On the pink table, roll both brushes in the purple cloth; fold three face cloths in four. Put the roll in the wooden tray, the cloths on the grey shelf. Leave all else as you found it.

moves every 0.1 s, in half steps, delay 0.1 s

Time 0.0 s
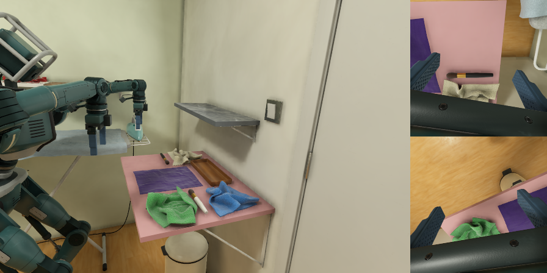C516 R407574449500600501484499599110e387531377 L413578561500600500483500599110e349534598

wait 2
R498502505504500502500
R492502512506500505500
R486504520512500508500e498500499
R482504529516502509500e498498499
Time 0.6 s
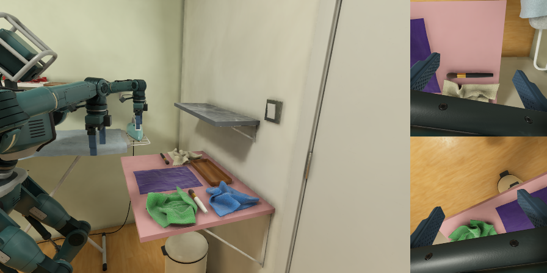C516 R406574451497600506484494598110e387531376 L413578561500600500483500599110e349534598

R477502536520502514500e499500497
R473502545525502518500e499502497
R470498552529506519500e499502497
R469492559532508521500e499502497
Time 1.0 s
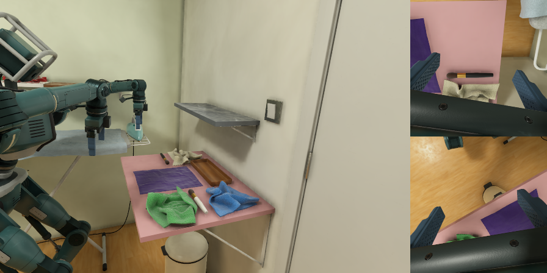C516 R400574461485596524488475596110e387531376 L413578561500600500483500599110e349534598

R467484564537512525500e498504495
R469476569540516529500e498506495
R474466572543518530500e496504494
R481458572544524533500e496504494
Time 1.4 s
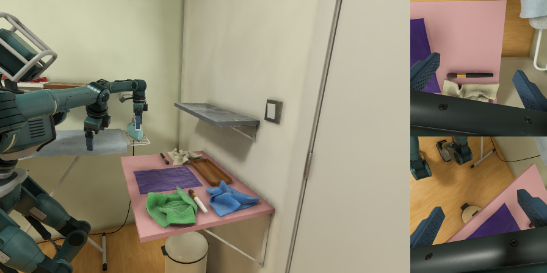C516 R393569476471580552506447585110e387532375 L413578561500600500483500599110e349534598

R491448573545530536500e498506495
R506440570546534538500e498506495
R521434564545540540500e497506492
R543432556545548542500e495506491
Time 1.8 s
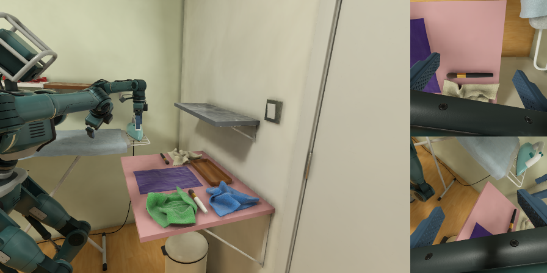C516 R394557491470549582543430557110e386533374 L413578561500600500483500599110e349534598

R561438545542552543500e495506491
R580446532539558546500e497510492
R598456516533562548500e497508492
R615472499530566551500e497508492
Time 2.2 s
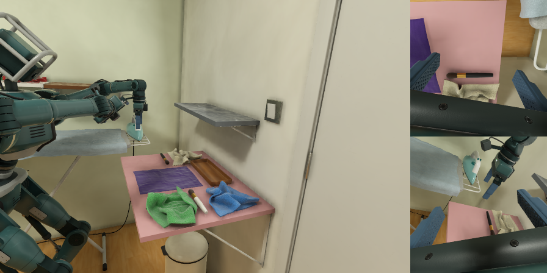C516 R411545498498517599581442512110e386534373 L413578561500600500483500599110e349534598

R622488483526570555500e498506495
R625504466521572560500e499504497
R617518454520572564500e500502500
R611534445521572571500e504506502
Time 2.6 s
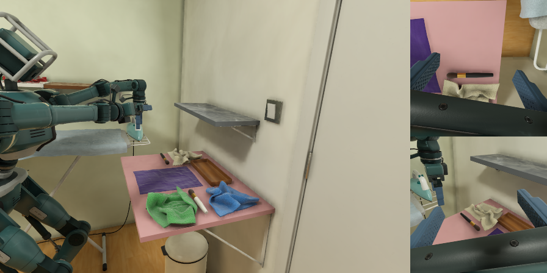C516 R437545491544510589589485458110e385535372 L413578561500600500483500599110e349534598

R594540437524570574500e505506504
R576546433526570580500e507504508
R556550435529570581500e509504509
R535556437531570582500e510504511
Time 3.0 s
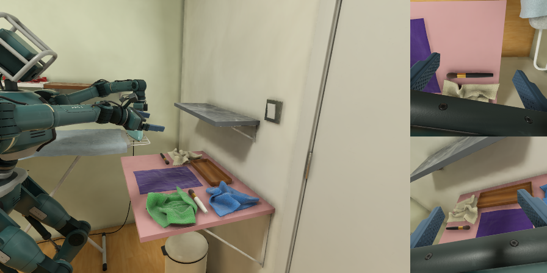C516 R454555477572531562549541423110e387536373 L413578561500600500483500599110e349534598

R518560436529568581500e508504510
R501558435526568578500e507502508
R486556434524566574500e506502507
R475556434518566572500e505502504
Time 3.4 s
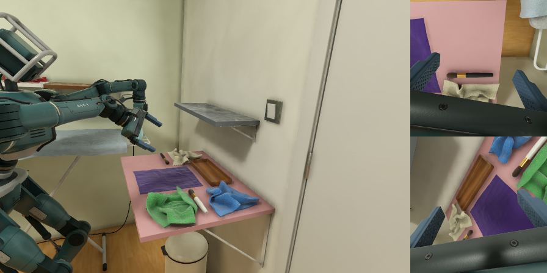C516 R455568463568564535476565428110e388537375 L413578561500600500483500599110e349534598

R467552432512562567500e503502503
R460546434506556560500e500500500
R456538436500550553500e499502497
R456530443498546548500
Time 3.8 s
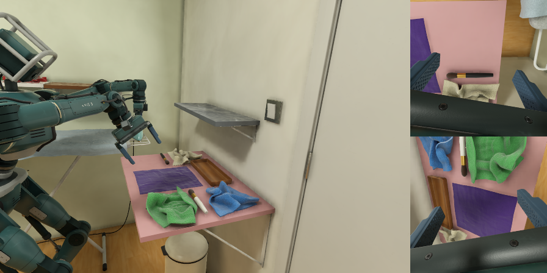C516 R446578449544589515424545453110e388537375 L413578561500600500483500599110e349534598

R457522450498540543500
R460516458496532538500
R464510464495526531500
R469506471496522524500
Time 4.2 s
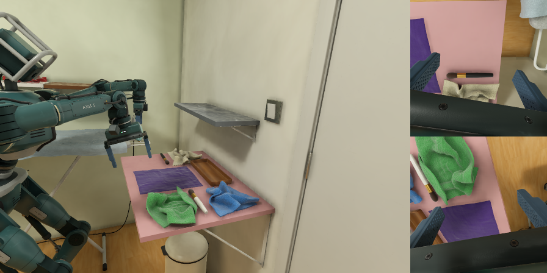C516 R438581440519598505405520475110e388537374 L413578561500600500483500599110e349534598

R477504479496516518500
R484502486498510514500
R490500493499506508500
R496500498
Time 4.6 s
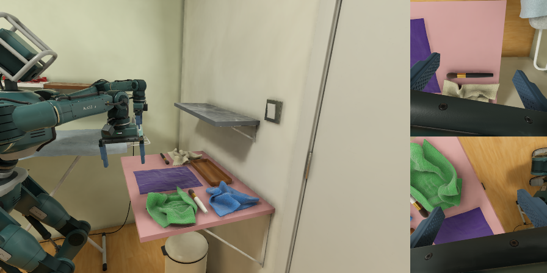C516 R434582436509600502402509484110e387538374 L413578561500600500483500599110e349534598

hold
hold
B502498502
B507493508
B514486516
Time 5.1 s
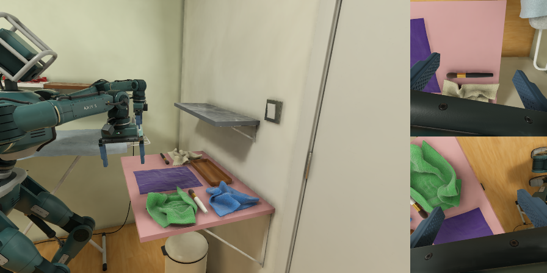C516 R435582437509600501402509483110e390538373 L413578561500600500482500598110e349534598

B522480524
B528474530
B532470535
B535468538
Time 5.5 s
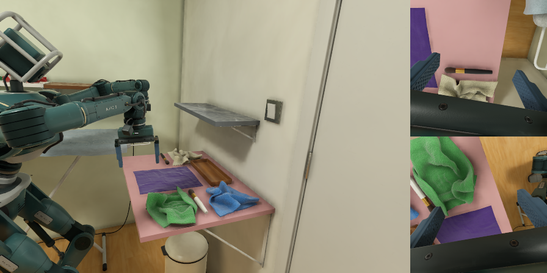C516 R451582440509600502404509474110e411538373 L419578562500600500474500596110e352534593

B535469538
B533470536
B529473531
B524477527
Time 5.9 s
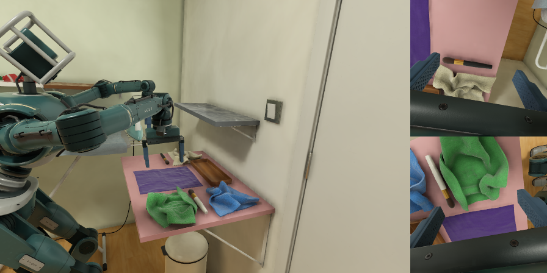C516 R471582445508600503407509464110e438538374 L426578563500600500463500593110e355534586

B517484520
B510491511
hold
hold
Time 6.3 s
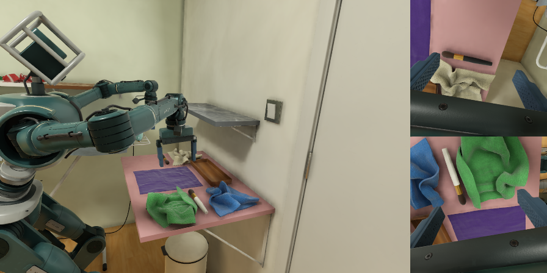C516 R478582448508600504409509460110e448538376 L428578564500600500460500592110e357534584

hold
hold
hold
R504504502500500500497 L503506499500506500497
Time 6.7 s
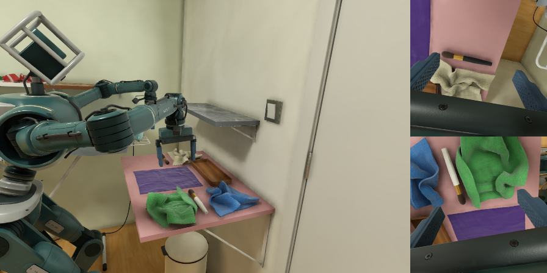C516 R478582448508600504409509460110e448538376 L428578564500600500460500592110e357534585

R505510504500500500491 L506510501500514500491
R508516506 L511518500503522499500
R510520507500500500494 L513522501503528499486
R512522508 L513524501503532499500
